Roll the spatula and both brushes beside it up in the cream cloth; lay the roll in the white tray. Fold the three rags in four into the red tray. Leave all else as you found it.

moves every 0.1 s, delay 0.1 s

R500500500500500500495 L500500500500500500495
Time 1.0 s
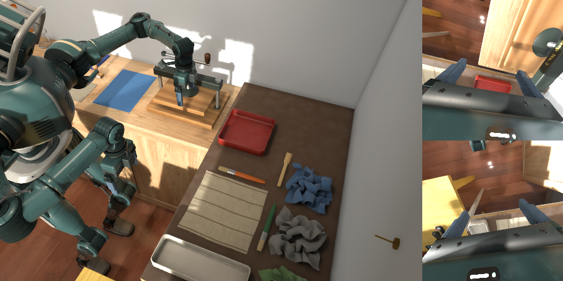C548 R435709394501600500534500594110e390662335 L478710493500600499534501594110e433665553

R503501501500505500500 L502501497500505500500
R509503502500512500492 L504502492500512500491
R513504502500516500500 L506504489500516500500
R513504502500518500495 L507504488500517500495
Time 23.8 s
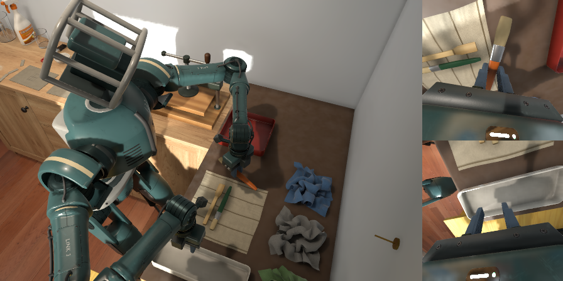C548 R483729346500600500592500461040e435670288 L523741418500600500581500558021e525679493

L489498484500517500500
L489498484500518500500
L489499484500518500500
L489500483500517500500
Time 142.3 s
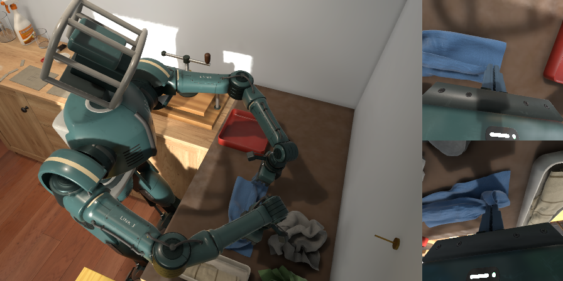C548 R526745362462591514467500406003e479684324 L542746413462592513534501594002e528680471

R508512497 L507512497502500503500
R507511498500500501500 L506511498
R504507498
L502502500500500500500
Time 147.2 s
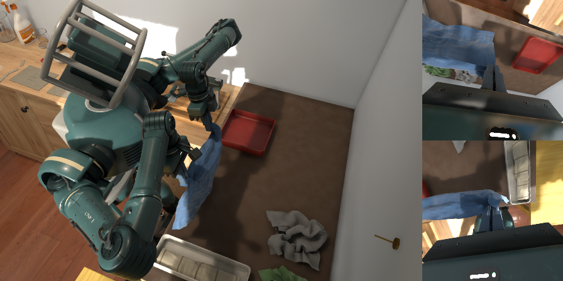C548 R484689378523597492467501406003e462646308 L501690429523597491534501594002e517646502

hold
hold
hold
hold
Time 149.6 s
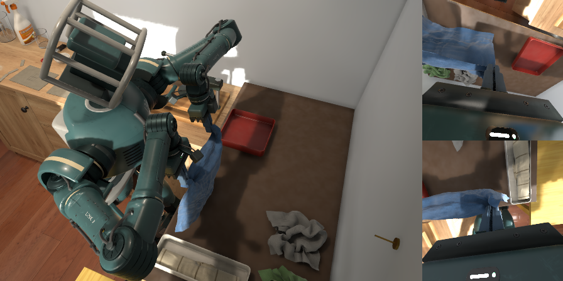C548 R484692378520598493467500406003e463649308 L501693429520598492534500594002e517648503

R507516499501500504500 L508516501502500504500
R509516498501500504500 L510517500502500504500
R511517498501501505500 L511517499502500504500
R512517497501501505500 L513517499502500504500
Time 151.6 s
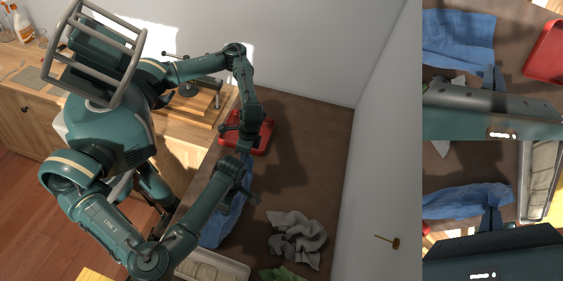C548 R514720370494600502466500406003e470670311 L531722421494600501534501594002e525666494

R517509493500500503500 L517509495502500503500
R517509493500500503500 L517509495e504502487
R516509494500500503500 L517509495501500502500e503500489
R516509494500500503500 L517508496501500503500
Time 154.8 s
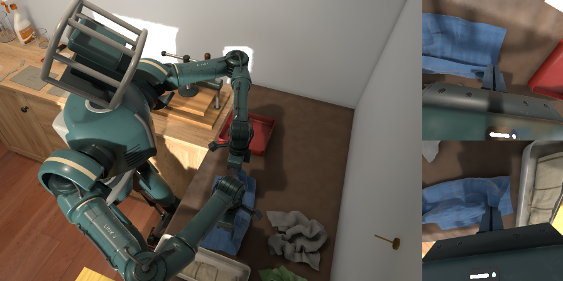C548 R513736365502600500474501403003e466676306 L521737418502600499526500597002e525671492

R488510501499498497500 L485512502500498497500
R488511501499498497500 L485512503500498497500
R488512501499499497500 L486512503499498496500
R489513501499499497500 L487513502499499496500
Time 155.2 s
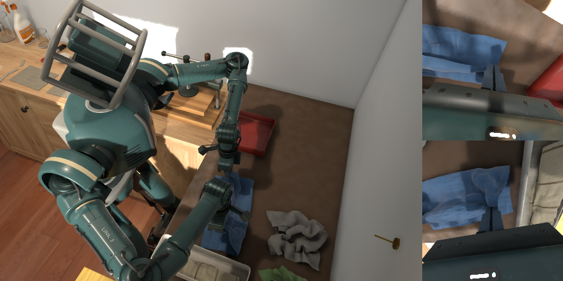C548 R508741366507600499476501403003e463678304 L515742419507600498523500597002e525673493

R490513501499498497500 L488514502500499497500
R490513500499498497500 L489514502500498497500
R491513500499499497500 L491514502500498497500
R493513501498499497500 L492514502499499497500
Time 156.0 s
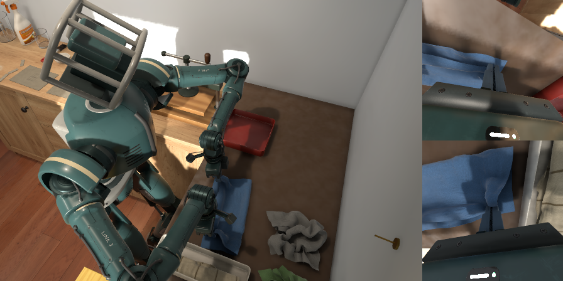C548 R503749366513599497480500402003e461683303 L509751420513599496521501598002e525679491

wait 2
R499501499 L497502502
R497503499 L494503503
R497503500 L493503503e500499496
R497503500 L494503503
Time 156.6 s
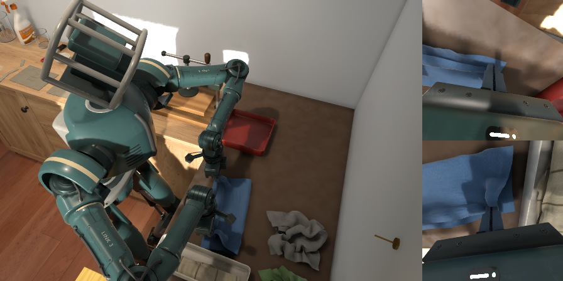C548 R502750367513599497480500402003e460683302 L507751421513599496521501598002e526679491

R497504499 L494504503
R498504499 L494504503
R499502499 L496502502
hold
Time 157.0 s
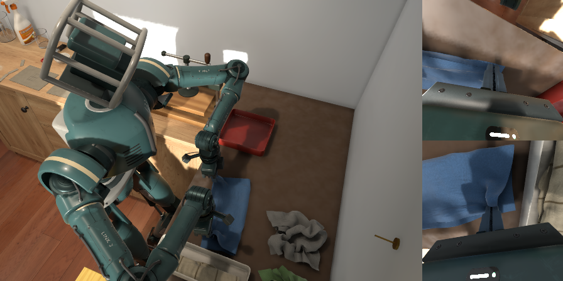C548 R501751367513599497480500402003e460683302 L505752422513599496521501598002e525680491

hold
hold
hold
R500500498500500499510 L500501502501499500510
R499500497500500499517 L500501503501499500518
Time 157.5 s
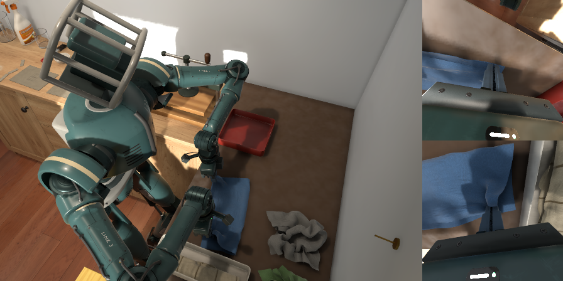C548 R501751367514599497480500402008e460684302 L504753422514599497520501598006e525680491

R499500497 L500500503
R499500498500500500513 L500500502500500500515
R499500498 L500500502
R499500498500500500512 L500500503500500500511
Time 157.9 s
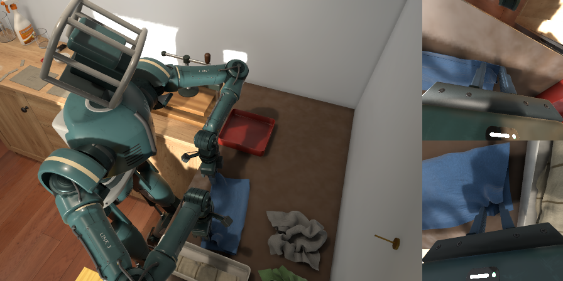C548 R500751365514599498480500402034e458683301 L504753423513599497520500598034e525680492

R499500498 L501500503
R499499499 L501499502
R498493499 L499493502
R498487499 L498487502
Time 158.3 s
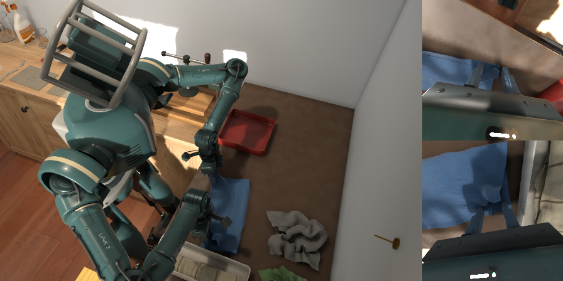C548 R499749365514599498480500402040e458683300 L504751424514599497520500598040e525680493

R497485500 L498485502
R497485501 L498485501
R498485500 L498485502
R498486500e501488500 L498486502
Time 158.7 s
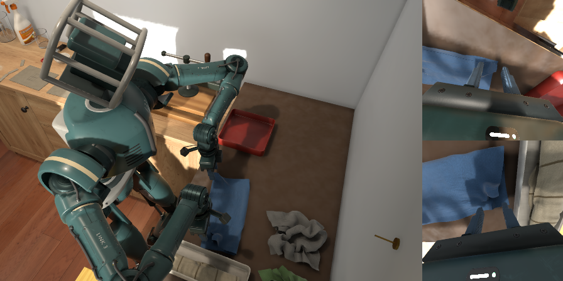C548 R498743365514599498480501402040e457680300 L504745425514599497520500598040e525676495

R498492500e500492499 L499492501
L500497500
hold
hold
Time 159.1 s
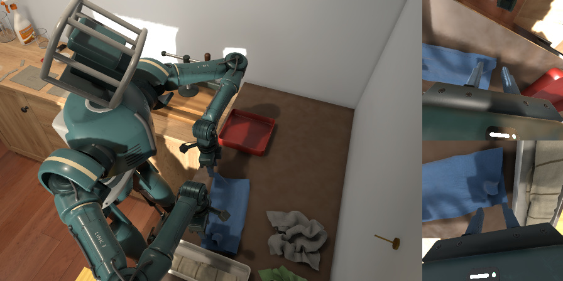C548 R498741365514599498480501402040e457678299 L503743425514599497520500598040e525675495

R512498499500500502493
R523497497500500503484
R526500497500500504500
R525504497501500504488
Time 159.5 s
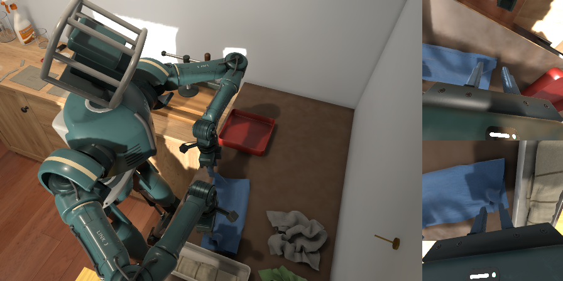C548 R506741364510599498480500402024e460677302 L503743425514599497520500598040e525675495

R522510497501500504500
R518516497501500505500
R510522498501500505500
R502523498501500504500
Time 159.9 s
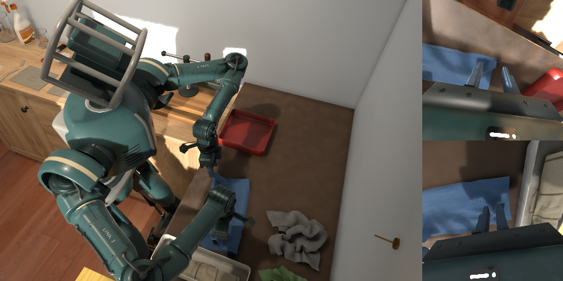C548 R513749362502600500480500402014e464681305 L503743425514599497520500598040e525675495

R494516497
R489508497500500501500
R487504497
R486503497
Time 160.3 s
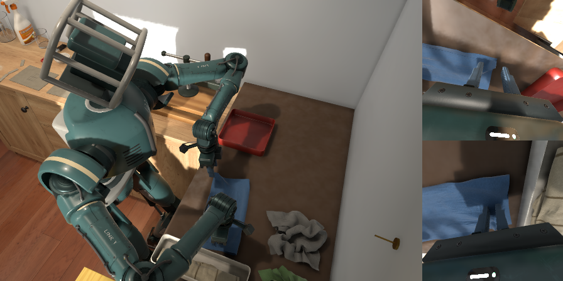C548 R509752361500600500480500402014e462683304 L503743425514599497520500598040e525675495

R486502497
R486502497
R486502497
R487501498
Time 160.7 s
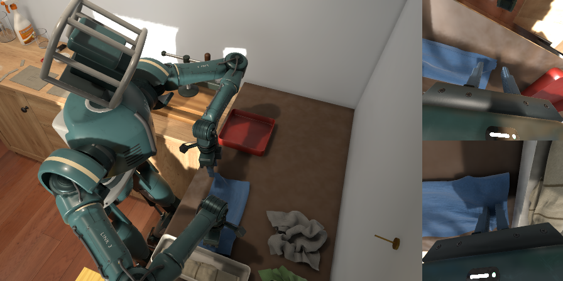C548 R503753360500600500480500402014e459684301 L503743425514599497520500598040e525675495

R491502499
R496503499
hold
R499502500
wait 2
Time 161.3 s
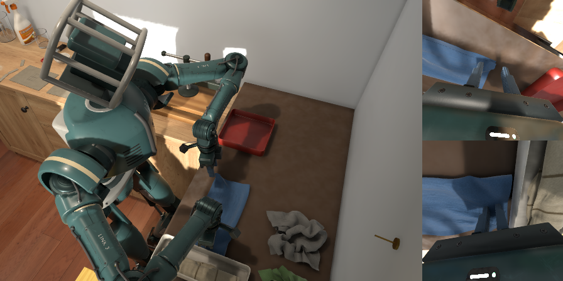C548 R501754360500600500480500402014e457684300 L503743425514599497520500598040e525675495

R500489498500501500500 L503498498501500501500
R500477496500502500500e498484496 L506497494501500502500
R503470493500503500500e497481495 L511496487500500503500
R505470489500503501504 L515497480500500503500
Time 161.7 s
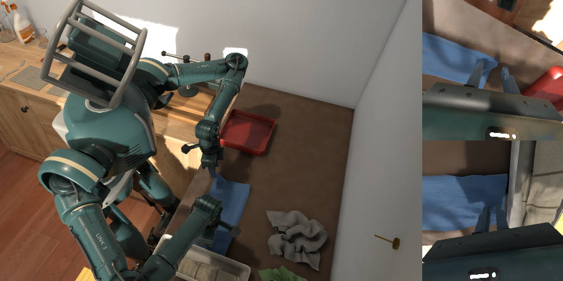C548 R501746358500600500477500403014e456679299 L506742422511599498520500598040e525674493

R507474485500503501500 L517498472501500503500
R508479482500503500506 L516499467501500503500e507498468
R509484481500502500500 L512501466500500503500e506497468
R510487479500502500503 L510502464500500502500e505501467
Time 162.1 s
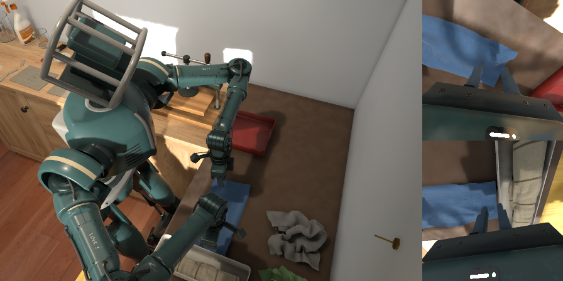C548 R505735350500600500473500404024e453674296 L513742407506600499520500598040e528673481

R511491477500503500500 L508504464500500502500e503506466
R514493474500503500504 L506505464500500502500e501507465
R514496473500502500500 L503508469500501502500e500506471
R515498471500502500500 L501510473500500502500
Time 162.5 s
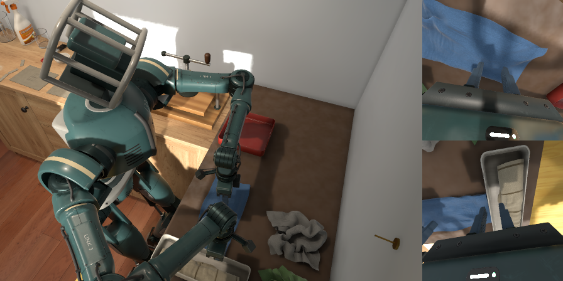C548 R510733338500600500469500405028e450673294 L515745392503600500520500598040e528676466

R515501472500503500500 L500511481500500502500
R514501476 L500511489500500502500
R508502486 L500508496
R503501495499500500503
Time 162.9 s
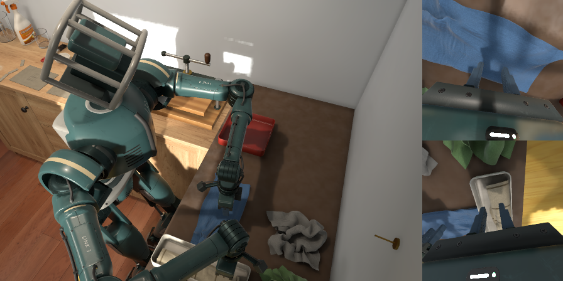C548 R515733330500600501467501406028e449674294 L515748388500600500520500598040e528679460

R500500499
hold
hold
hold
L494504497500505500500
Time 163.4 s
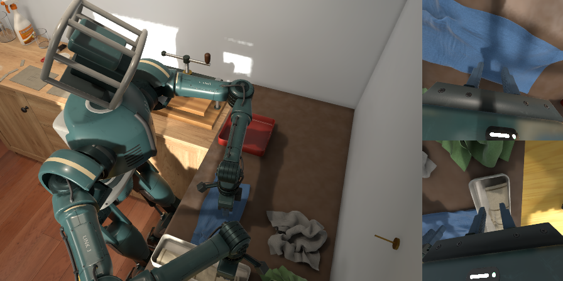C548 R515733329500600500467500406031e449673294 L515748388500600500520500598040e528679460

L488508494500509500500
L488511494500511500500
L492512497500510500500
L497511499500506500500
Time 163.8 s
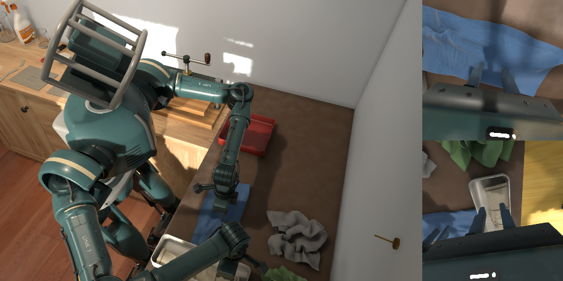C548 R515733329500600500467500406031e449673294 L511752386500600500533500594040e527682457

L499508500
L500507500
L500507500500500500497
hold
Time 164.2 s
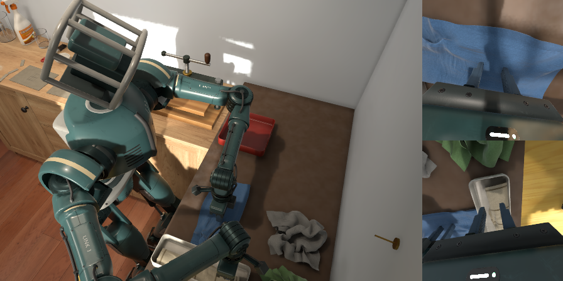C548 R515733329500600500467500406031e449673294 L510755386500600499536501593038e527683457

hold
hold
L501505501501500500500
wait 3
L501504501501500500492
hold
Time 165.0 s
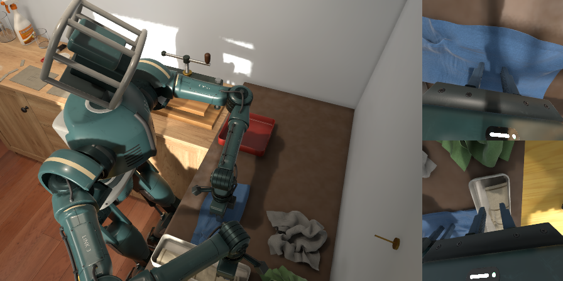C548 R514733329500600500467500406031e449673294 L510755386500600499536501593036e527683457

hold
hold
L500503502501500500494
hold
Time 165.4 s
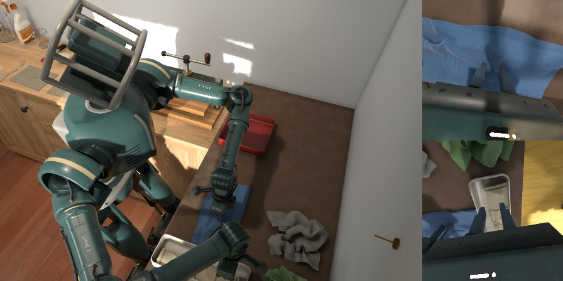C548 R515733329500600500467500406031e449673294 L510755386500600499537501593024e527683457

hold
L501503501501499499493
hold
L500504501501500500500
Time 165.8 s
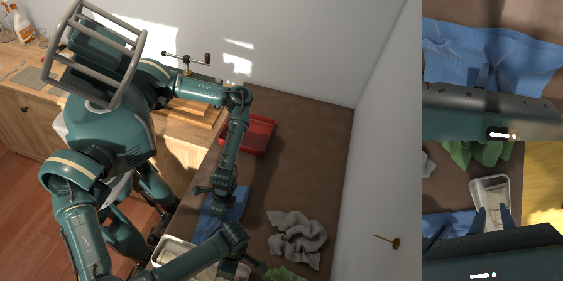C548 R515733329500600500467500406031e449673294 L510755385500600500536500593018e527683457

L500504501501500500493
hold
L501503502500500500496
hold
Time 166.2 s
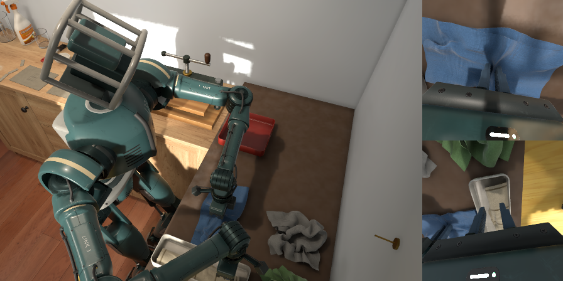C548 R515733329500600500467500406031e449673294 L510755386500600499536500593007e527683457

hold
L500504501501500500495
hold
hold
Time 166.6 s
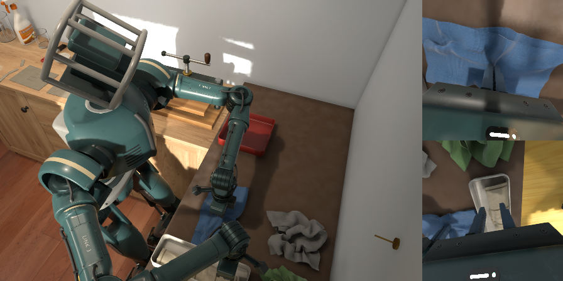C548 R515733329500600500467500406031e449673294 L510755386500600500536500593002e527683457

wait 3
L500497501
L500490501
L500485500
L500484501
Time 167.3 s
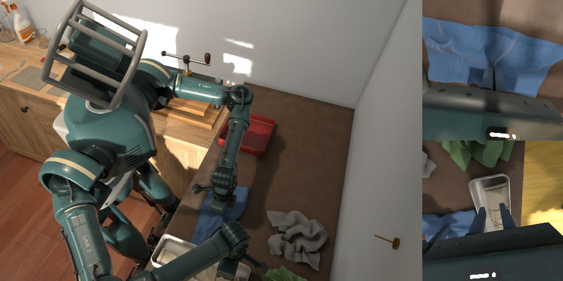C548 R515733329500600500467500406031e449673294 L510751386500600500537500593002e527681457

L500483501e501488501
L500484500e501487501
L500491500
hold
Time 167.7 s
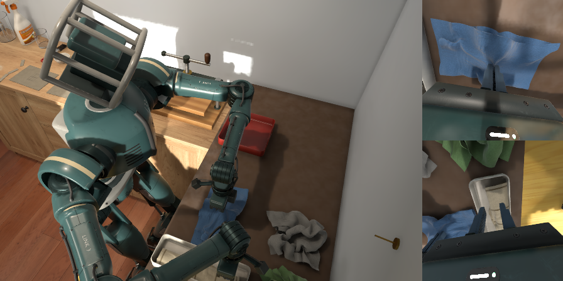C548 R515733329500600500467500406031e449673294 L510745386500600500537500593002e527677458

hold
hold
L500500500
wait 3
L500509499
L500516498500500500513
L500513499
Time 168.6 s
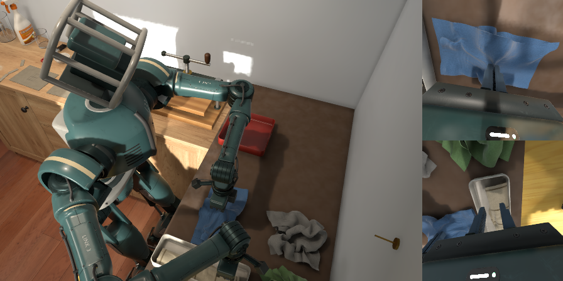C548 R515733329500600500467500406031e449673294 L510749386500600500536500593007e527679457

L500505499500500500524
hold
L499501500500500500523
hold
